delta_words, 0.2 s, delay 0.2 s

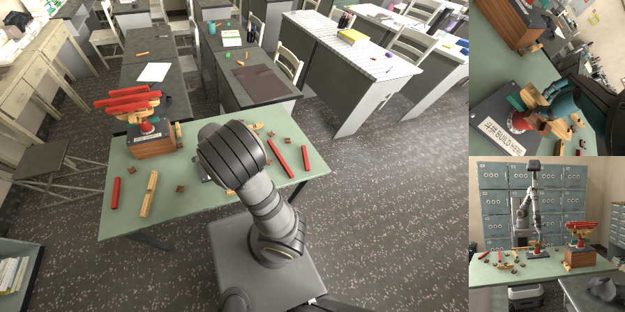R -110 627 461, 7 100 4, -35 -1 94, 15, tips 14 25 105, 18 53 105, 3 52 106. Base. Head -17 55. Camera 766, 0 82 58, 100 0 0

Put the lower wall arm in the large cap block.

R right 0 open 31t496482498i500514499m500515499 B500500500
